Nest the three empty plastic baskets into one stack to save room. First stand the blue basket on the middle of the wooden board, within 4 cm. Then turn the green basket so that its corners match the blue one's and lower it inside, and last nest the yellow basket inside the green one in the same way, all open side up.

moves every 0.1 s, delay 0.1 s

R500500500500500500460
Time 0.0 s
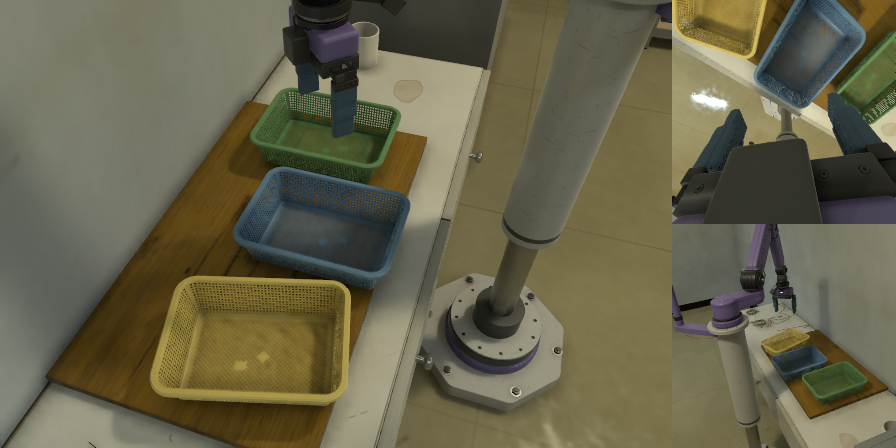C548 R498613405500600500454500589094e520494418

R501506504499502500460
R502516511498506499460
R503525518498510499500
R503532522497512499472
R503534524496513499500
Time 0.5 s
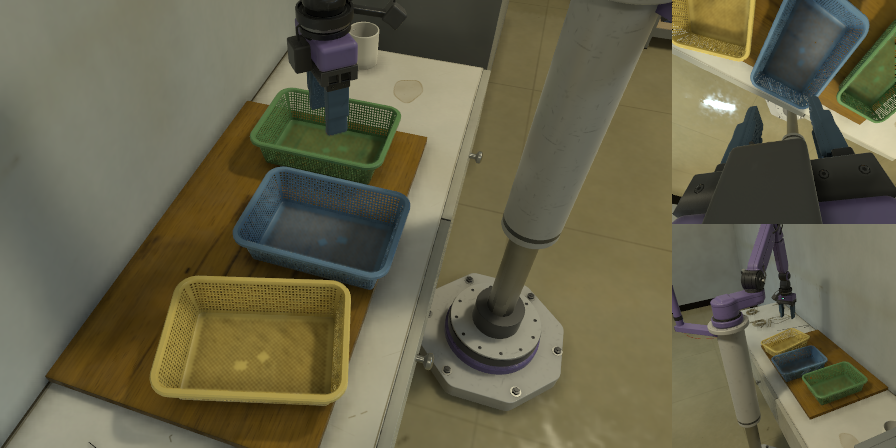C548 R499624412501600496466504594053e513501421

R503534524496513499500
R504533522496512499500
R503525517497509499500
R502516511498507500500
R501512509499505500500
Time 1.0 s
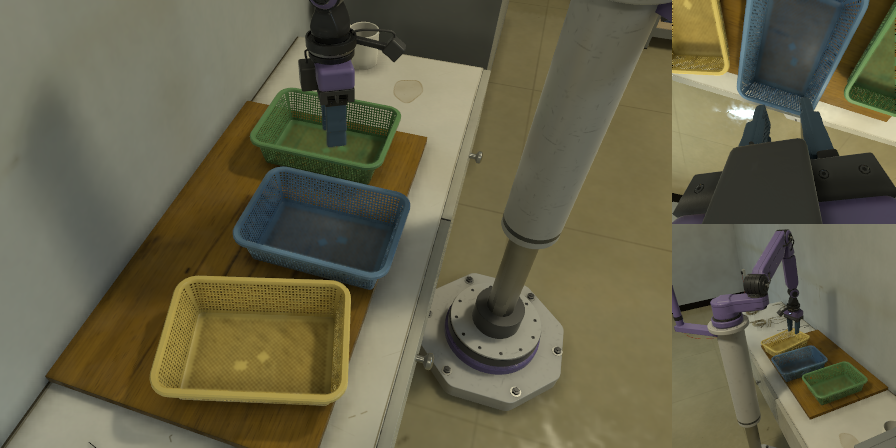C548 R500639422502600490485510598037e511516433

R501511509499504500500
R501511508498505500500
R501512508498505500500
R501514509498505500500
R502517512498506501500
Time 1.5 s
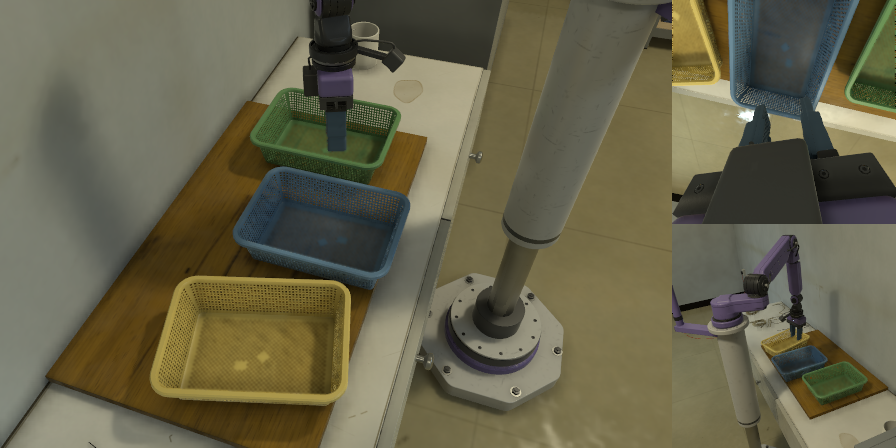C548 R501646427502599487494513599037e506522436

R502520515498508501500
R502523517498509501500
R501528519497510500500
R502535524496513500500
R503537526496514501500e486540531
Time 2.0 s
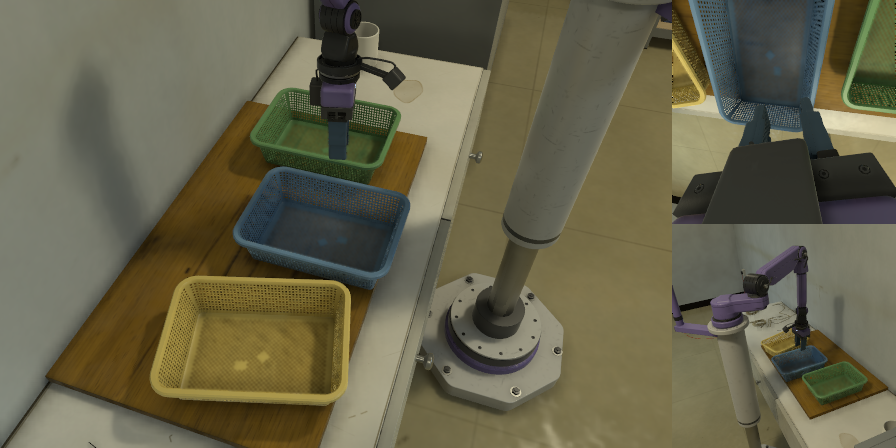C548 R502660437498598482513518597037e500537447

R503534524496513501500e488538531
R502527519497510501500e494530526
R501519514498507501500e497521519
R500511508499504501500
R500504503500502500500
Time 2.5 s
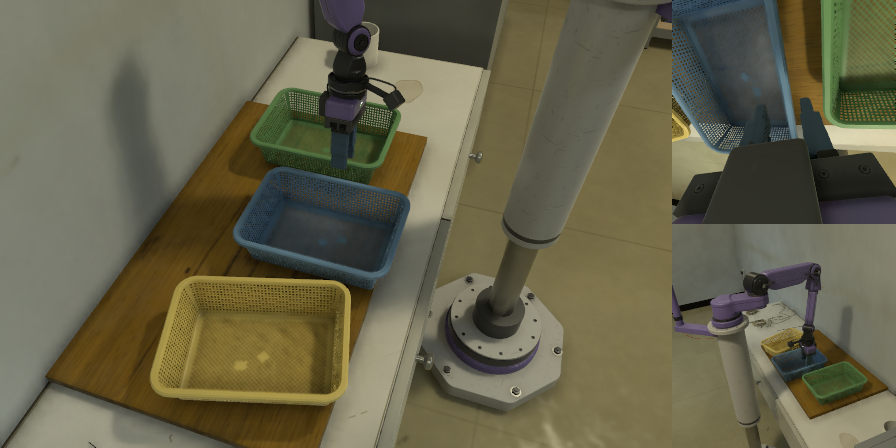C548 R503674446493597477529524593037e497551459

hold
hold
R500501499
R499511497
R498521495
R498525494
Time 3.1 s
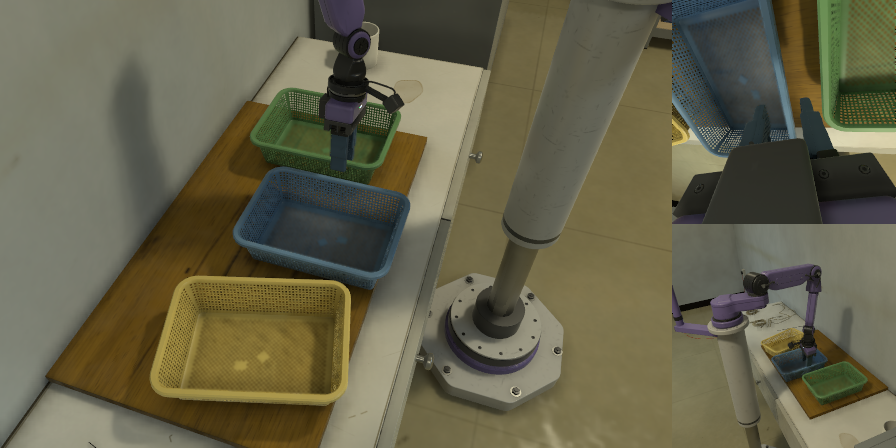C548 R503677445493597478529523593037e497556458

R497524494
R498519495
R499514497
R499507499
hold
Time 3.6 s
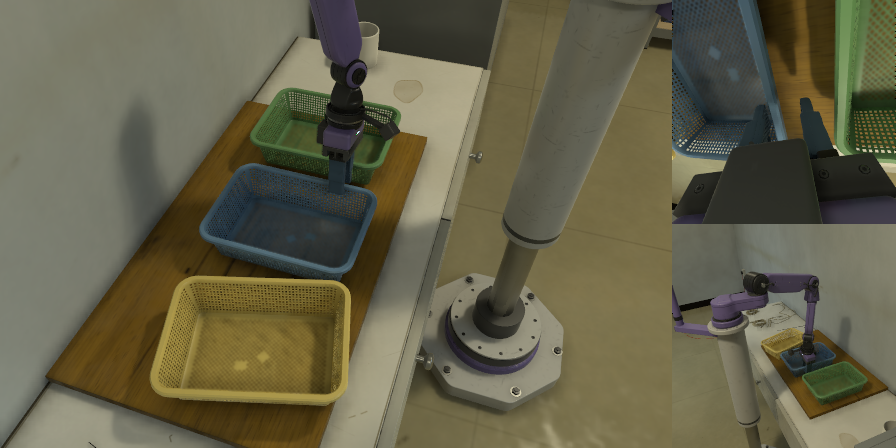C548 R502688443493597478529523593037e498565455

R500500500
hold
R500498500
R501486503
R499474506
R486472509
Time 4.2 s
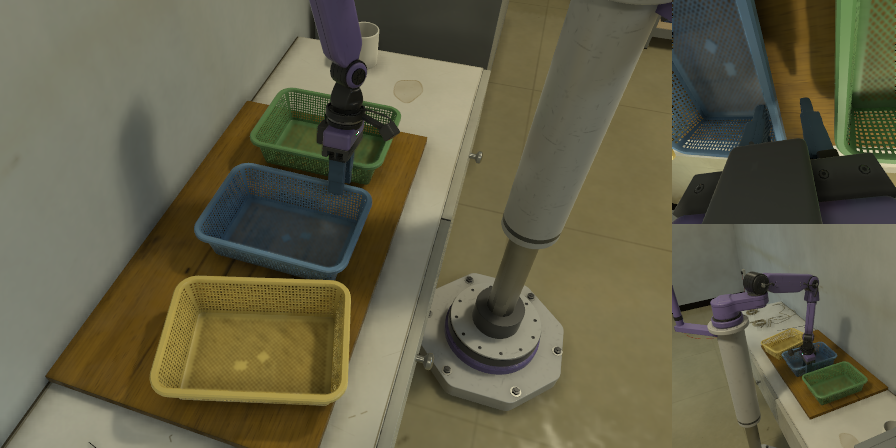C548 R502683444493597478529523593037e497559457

R473476509
R469490507
R468504504
R474514501500501500500
R485522497
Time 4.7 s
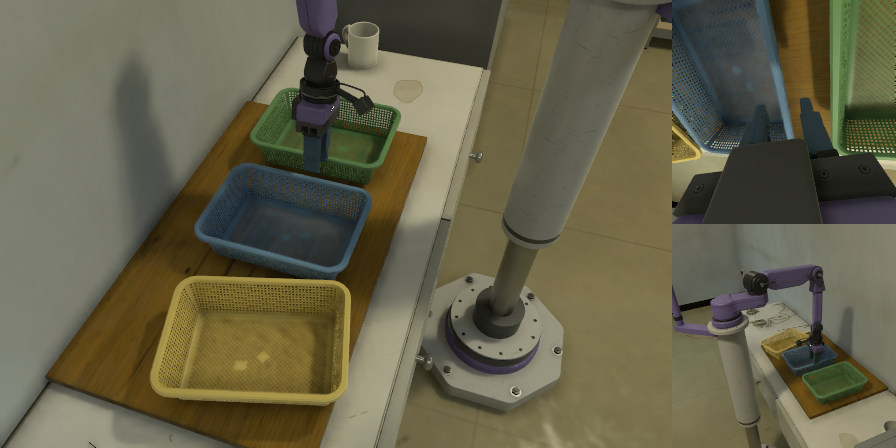C548 R487677447493597478529523593037e495556459

R494525495
R497520496
R498513497
hold
hold
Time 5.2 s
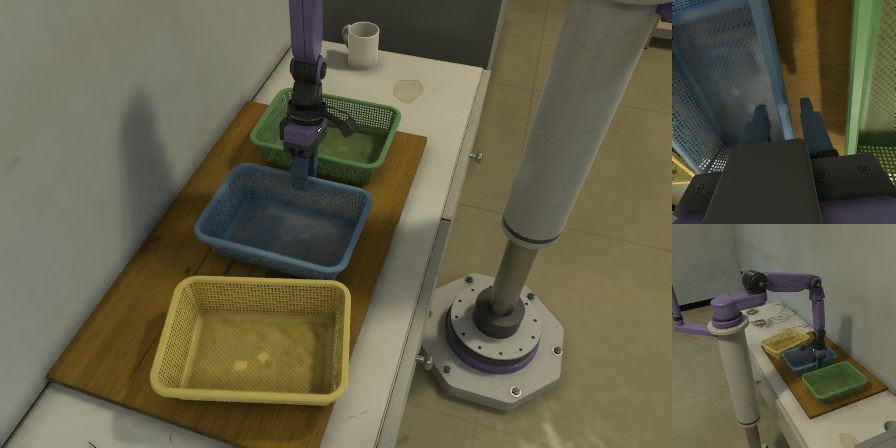C548 R485688445493597478530523593037e496565457

hold
hold
R500500500500500500494
hold
hold
R500500500500500500494
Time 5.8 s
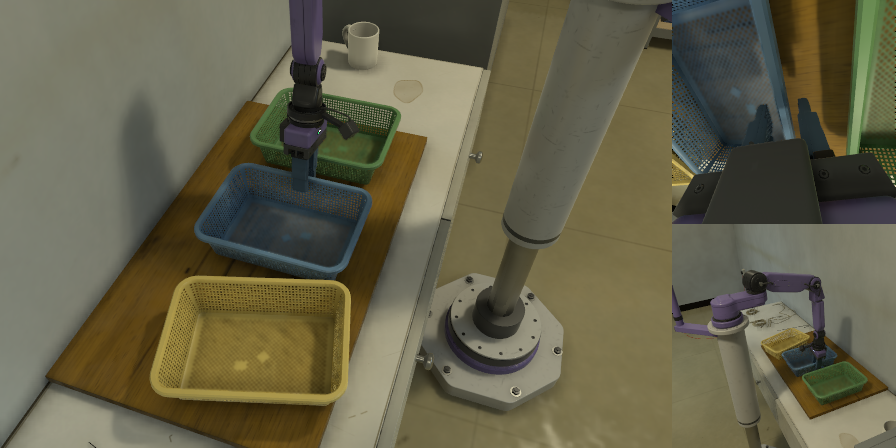C548 R485687445493597478530523593031e496565457

hold
R500500500500500500494
hold
R500500500500500500494
hold
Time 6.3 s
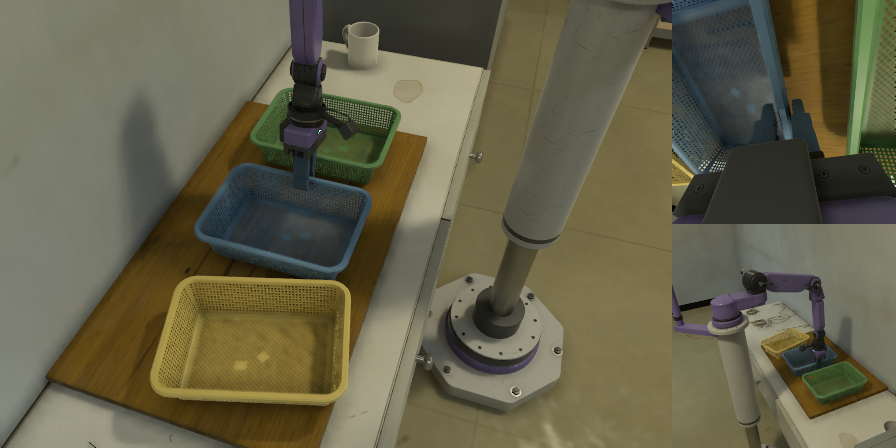C548 R485687445493597478530523593014e496565457

R500500500500500500495
hold
R500500500500500500496
R500500500500500500504
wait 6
R499490500
R497480501
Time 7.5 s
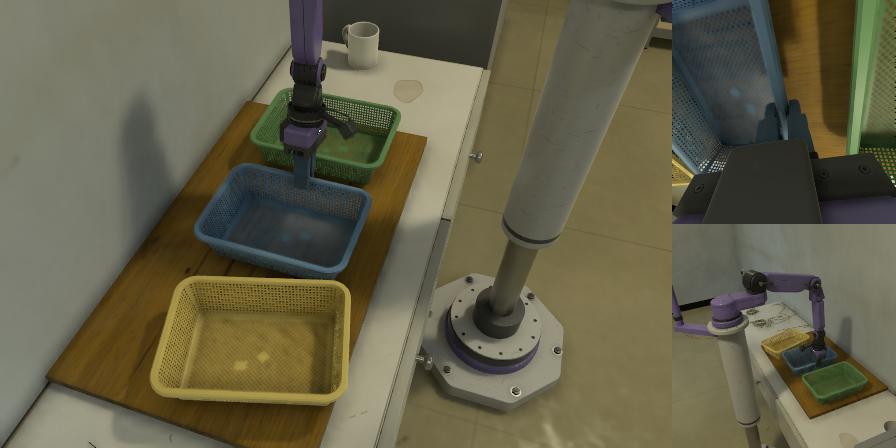C548 R484686445493597478530523593013e496563457

R488482502
R479488504
R480500505
R488514503
R494519501
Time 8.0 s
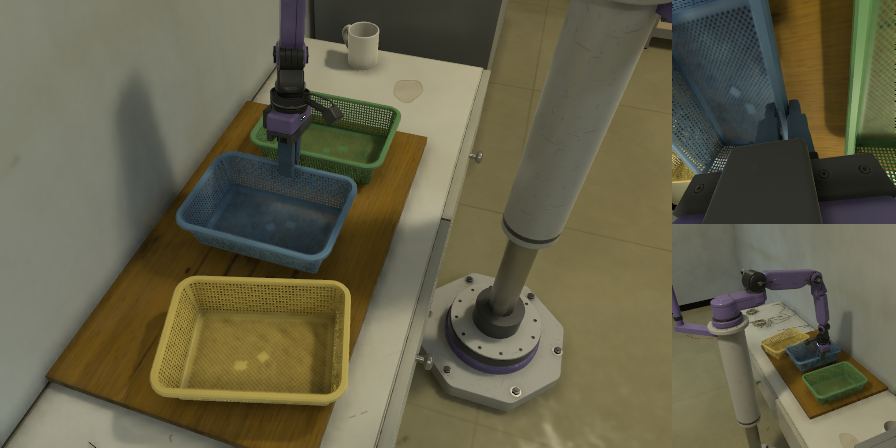C548 R477683447493597478530523593013e495562458

R497515500
R499508501
hold
R500500500
hold
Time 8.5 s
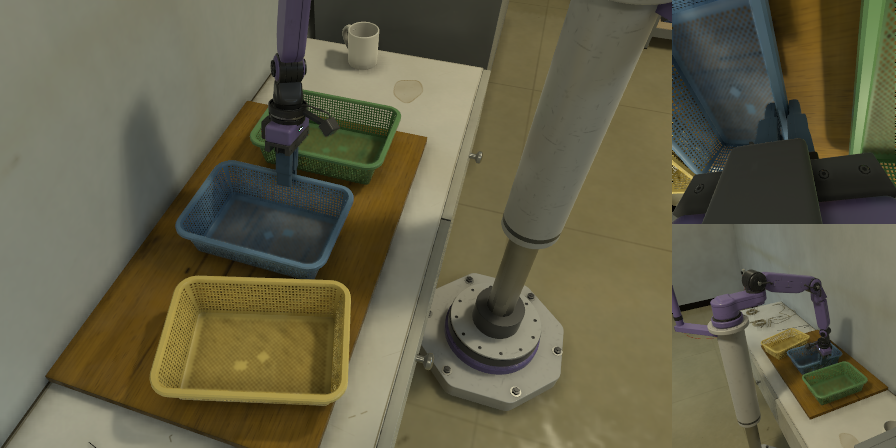C548 R476687447493597478530523593013e496567457

R500500500500500500523
R500500500
hold
hold
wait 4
R501487503
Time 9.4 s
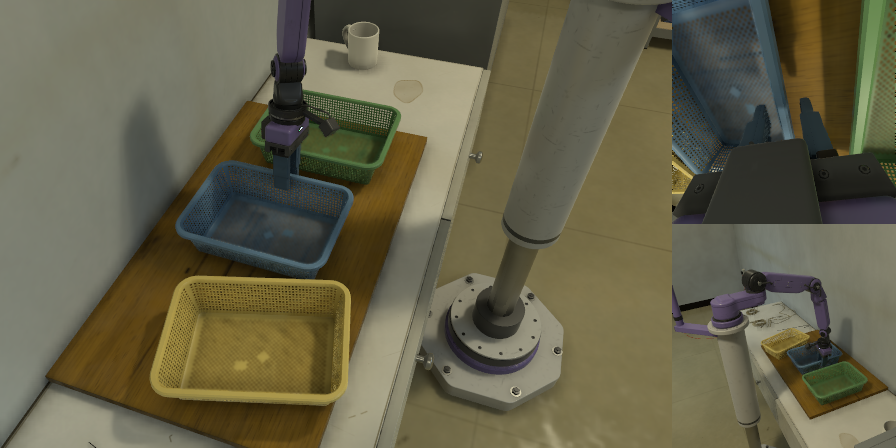C548 R476687447493597478530523593036e496567457

R503474508
R507468519
R513469530
R517479541
R520491546500499500500
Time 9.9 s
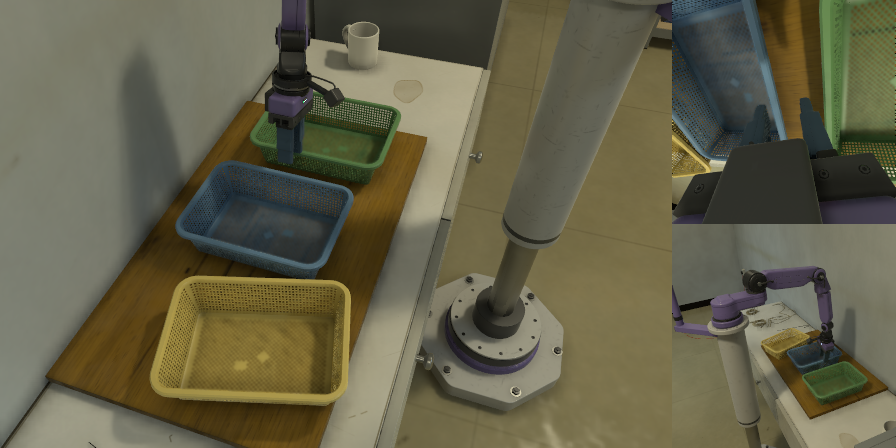C548 R480674457493597478530523593036e496551470

R521498548
R521500549
R520501549
R520501548
R521500548
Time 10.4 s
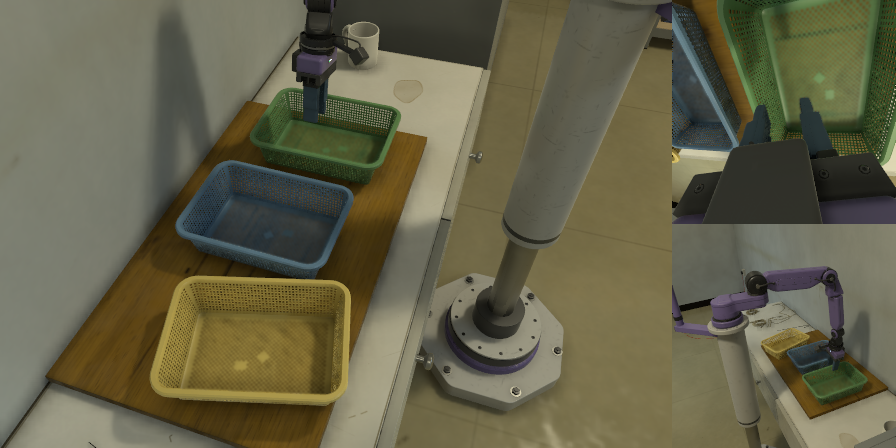C548 R491673484493597478529523593036e506551494

R520500548e525503533
R518500546e525504527
R518501543e525505523
R514501532e519504517
R509500519e511503510
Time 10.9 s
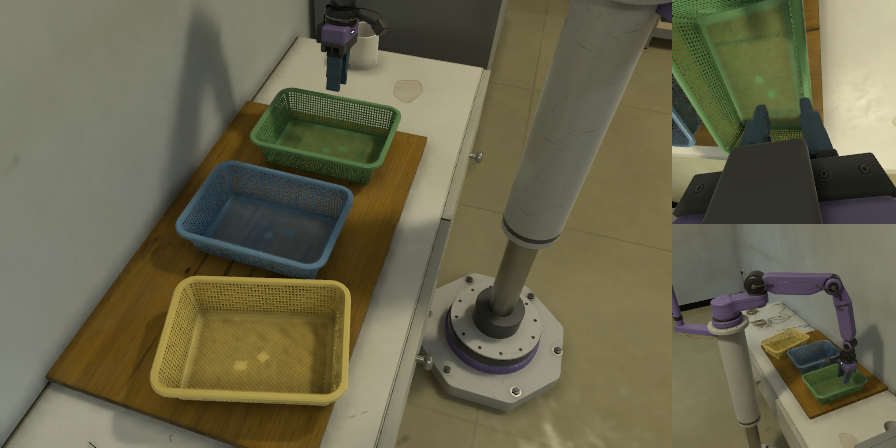C548 R501673508493597478529524593036e518553508

R504500510
hold
hold
hold
hold
R499511497
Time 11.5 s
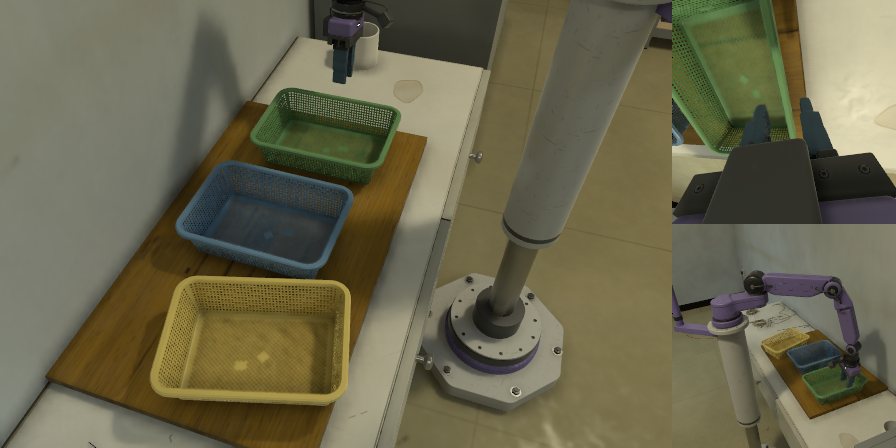C548 R503673512493597478529523593036e520553509

R499522494
R499526493
R498524495
R498519496
R499514497
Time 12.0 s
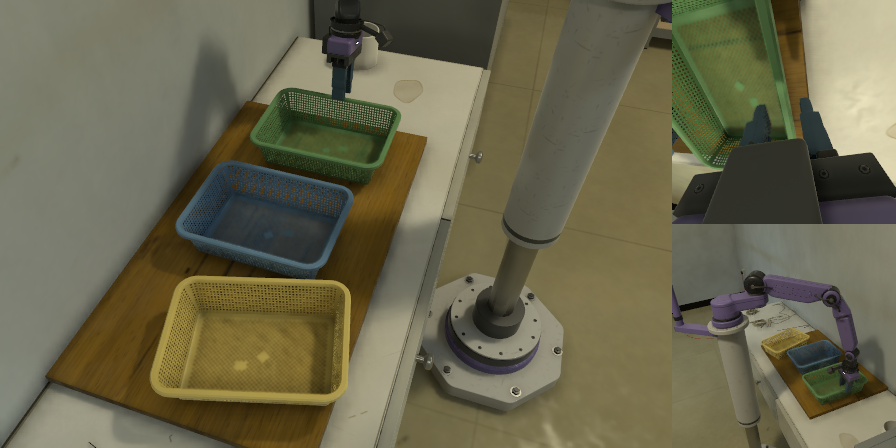C548 R502684509493597478529523593036e520565506

R500508498
hold
hold
hold
R500500500500500500494
hold
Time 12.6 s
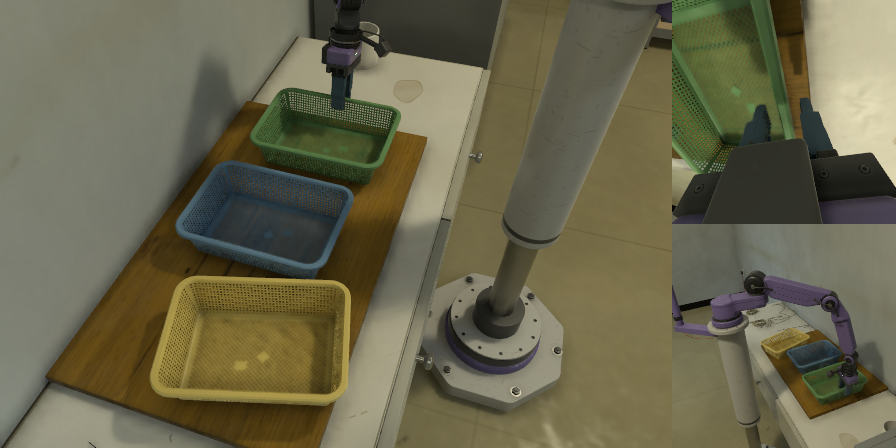C548 R502687509493597478529523593036e520567506

hold
hold
R500500500500500500494
hold
R500500500500500500494
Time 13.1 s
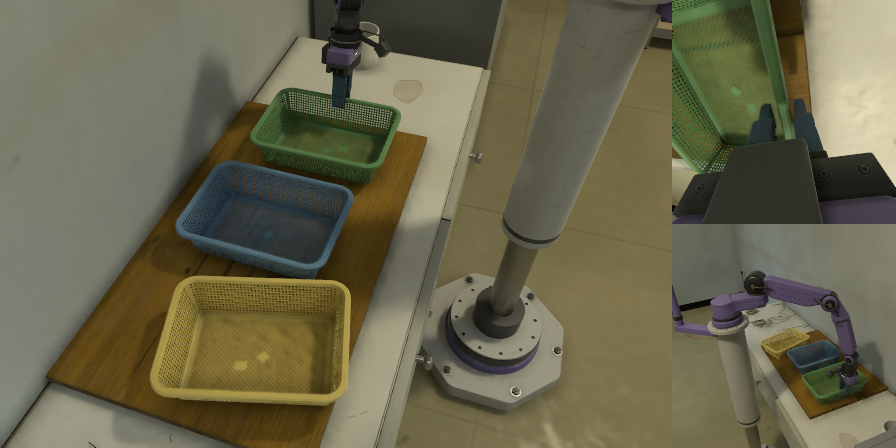C548 R502687509493597478529523593024e520567506

hold
R500500500500500500494
hold
R500500500500500500496
hold
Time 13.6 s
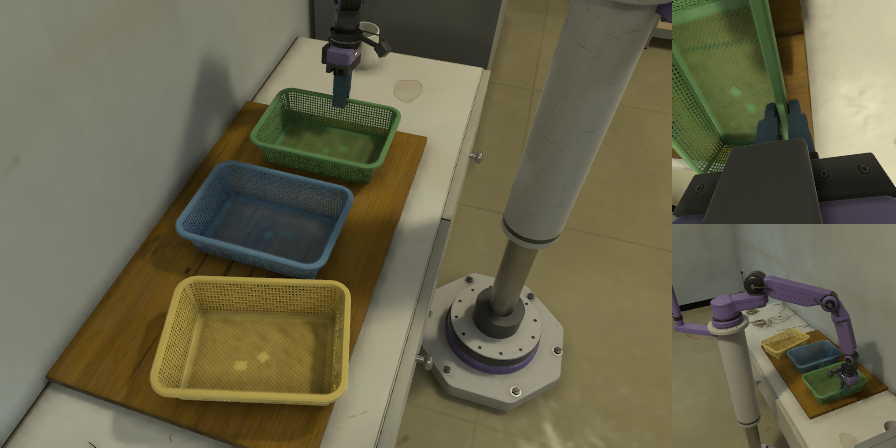C548 R502687509493597478529523593013e520567506

R500500500500500500496
R500500500500500500504
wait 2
R500487501
R500474500
R498462497
R496456491
R492460480
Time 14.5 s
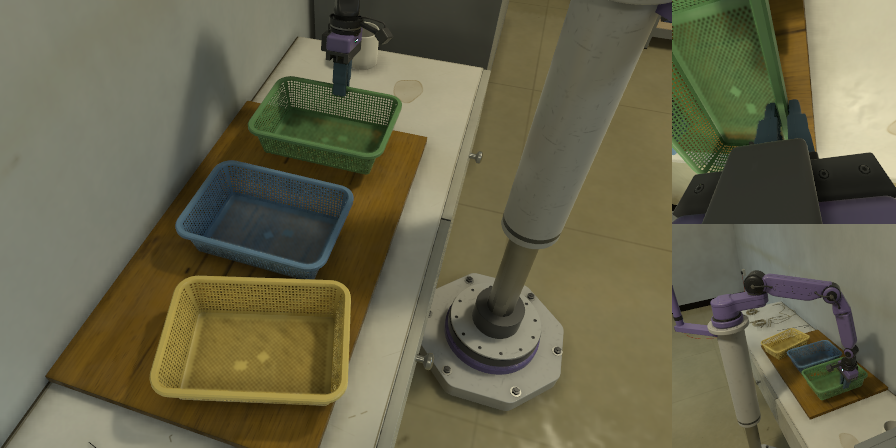C548 R501674508493597478529523593013e517551506

R487468468
R484480460
R482490456
R481497454
R481501454500500500500
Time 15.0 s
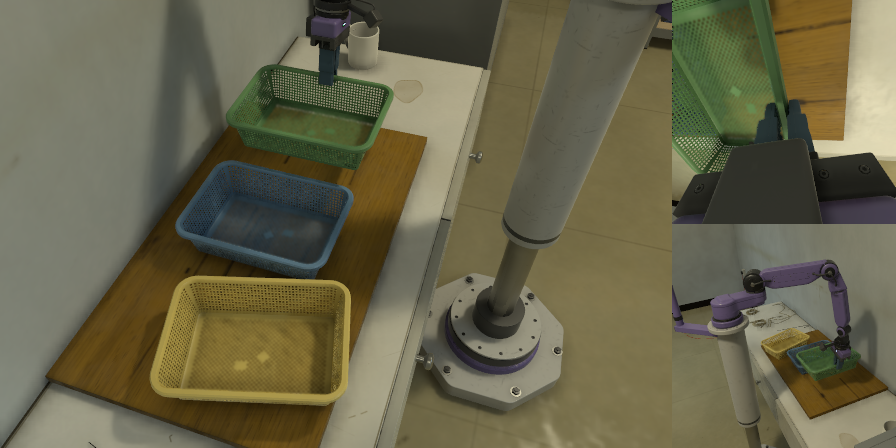C548 R493662488493597478529523593013e507540490

R481502454
R481502454
R480502454
R480502454
R483501458
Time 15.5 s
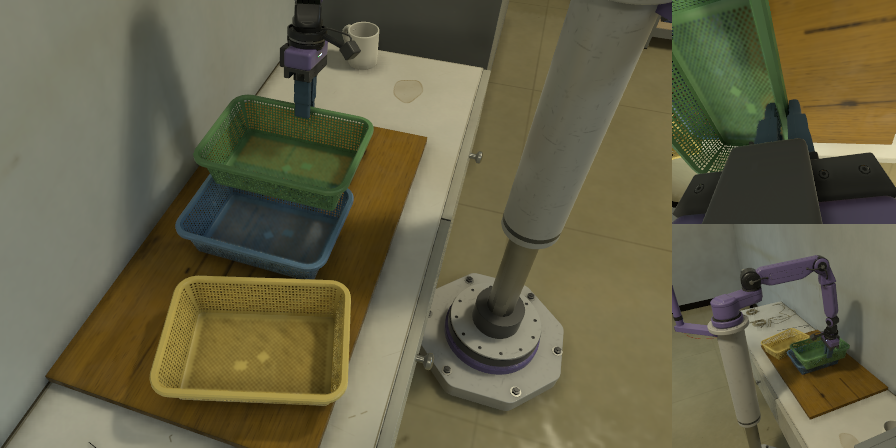C548 R483663463493598479530522593013e498541467

R485501463
R488501473500501500500
R492500481
R496500491
hold
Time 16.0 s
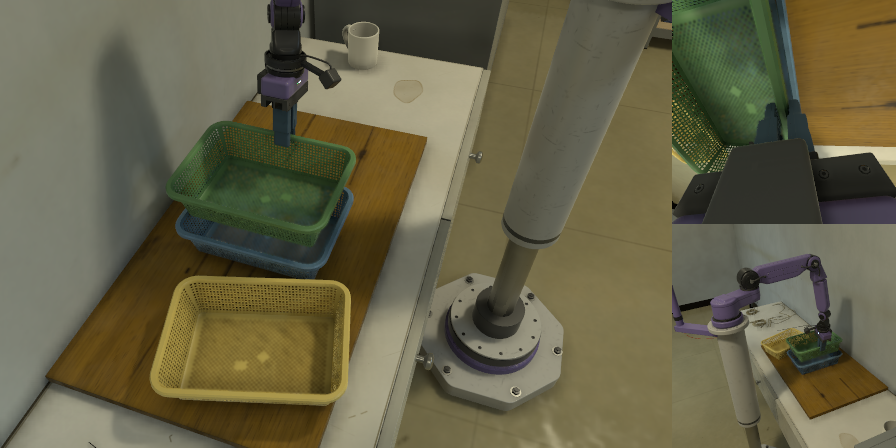C548 R477664447493598479530522593013e494542455

hold
hold
R500499501499500500500
R500501500
R500511500
R500522500
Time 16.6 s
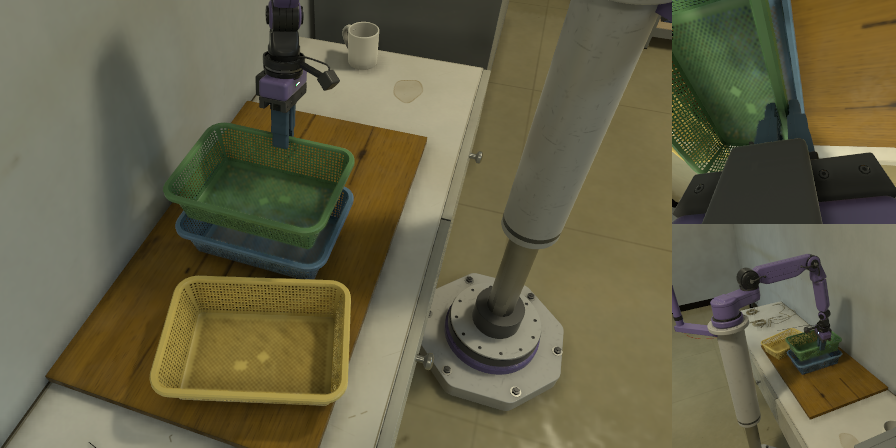C548 R476664447493597479530523593013e494544455

R499528500
R499529500
R500524501
R500517501
R500513500
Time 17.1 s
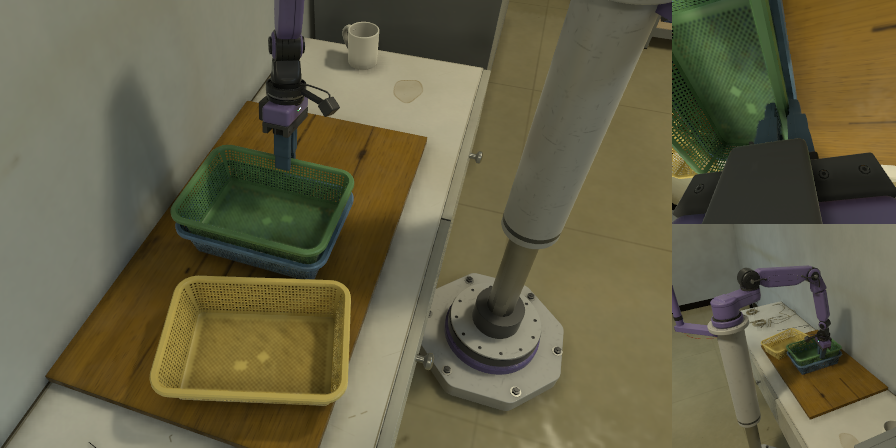C548 R476678447493597478530523593013e495558455

R500510500
R500506500
hold
hold
hold
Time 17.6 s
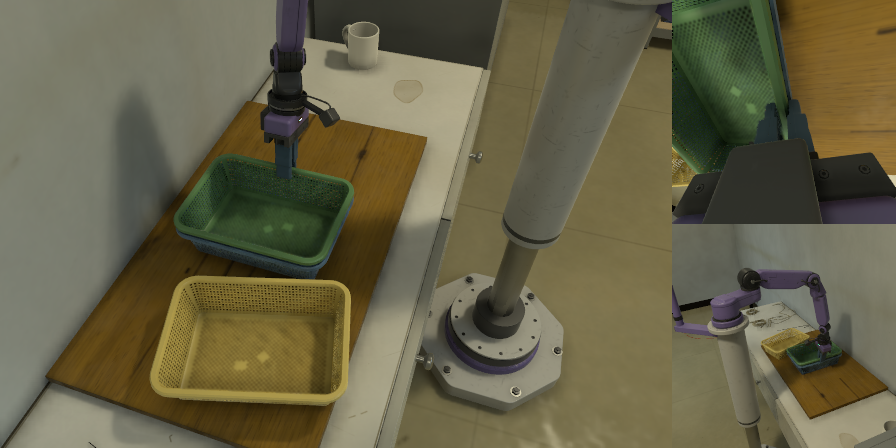C548 R476682447493597479530522593013e496561455

R500500500500500500523
hold
hold
hold
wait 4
R501486502500500500494
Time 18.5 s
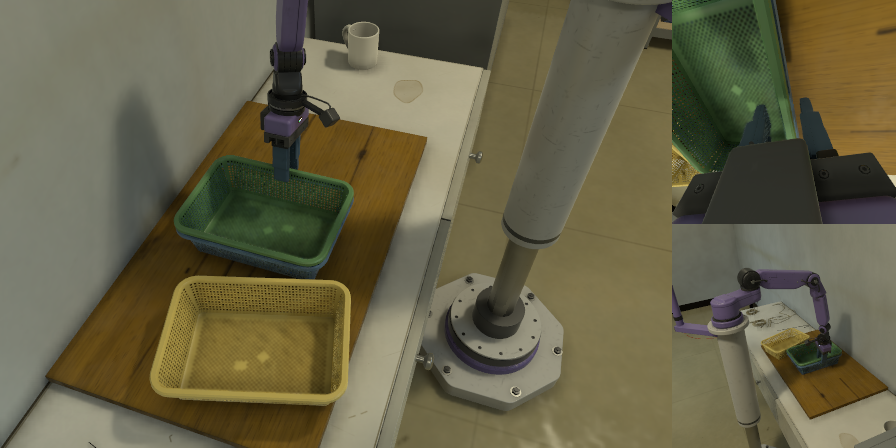C548 R476682447493597479530522593036e496561455

R501473501500499500500
R499471484500497500500
R498476463500494500496
R497487451500493500500
R496498447500493500500
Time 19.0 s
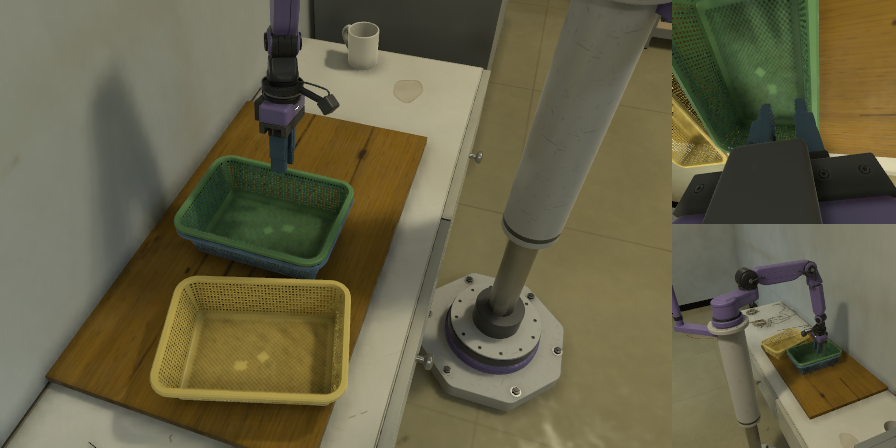C548 R476670434494597478523522595026e493548444

R495503445499493500500
R495504445499493500500
R495503446500493500500
R496503445500493500500
R495503449499493500500
